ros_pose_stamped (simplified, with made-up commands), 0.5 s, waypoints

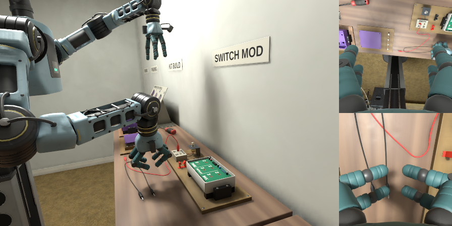R 382 -267 60, 6 24 -97, 100 -4 5, 18, tips 19 -17 109, 19 17 109, -19 17 109, -19 -17 109. L 519 -5 437, 0 0 -100, 0 -100 0, 112, tips 19 66 131, 19 -66 131, -19 -66 131, -19 66 131. Base. Camera 235 -852 361, 35 91 -21, 92 -37 -7
right_pose: {position: {x: 0.3818, y: -0.2667, z: 0.0596}, orientation: {x: -0.715, y: -0.688, z: -0.105, w: 0.067}}
right_gripper: {position: 0.0175}
right_thumb: {thumb_x: 0.0186, thumb_y: -0.0171, thumb_z: 0.1092}
right_index: {index_x: 0.0186, index_y: 0.0166, index_z: 0.1089}
right_middle: {middle_x: -0.0186, middle_y: 0.0166, middle_z: 0.1090}
right_ring: {ring_x: -0.0186, ring_y: -0.0169, ring_z: 0.1089}
left_pose: {position: {x: 0.5187, y: -0.0047, z: 0.4369}, orientation: {x: -1.000, y: 0.000, z: 0.001, w: 0.001}}
left_gripper: {position: 0.1117}
left_thumb: {thumb_x: 0.0186, thumb_y: 0.0661, thumb_z: 0.1310}
left_index: {index_x: 0.0186, index_y: -0.0661, index_z: 0.1310}
left_middle: {middle_x: -0.0186, middle_y: -0.0661, middle_z: 0.1310}
left_ring: {ring_x: -0.0186, ring_y: 0.0661, ring_z: 0.1310}
base: {forward: 0.0000, left: 0.0000, turn_left: 0.000}

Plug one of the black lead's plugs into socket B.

right_pose: {position: {x: 0.3624, y: -0.2809, z: 0.0367}, orientation: {x: -0.699, y: -0.715, z: -0.001, w: -0.001}}
right_gripper: {position: 0.0179}
right_thumb: {thumb_x: 0.0186, thumb_y: -0.0173, thumb_z: 0.1093}
right_index: {index_x: 0.0186, index_y: 0.0164, index_z: 0.1093}
right_middle: {middle_x: -0.0186, middle_y: 0.0165, middle_z: 0.1091}
right_ring: {ring_x: -0.0186, ring_y: -0.0169, ring_z: 0.1090}
left_pose: {position: {x: 0.5187, y: -0.0046, z: 0.4369}, orientation: {x: -1.000, y: 0.000, z: 0.001, w: 0.001}}
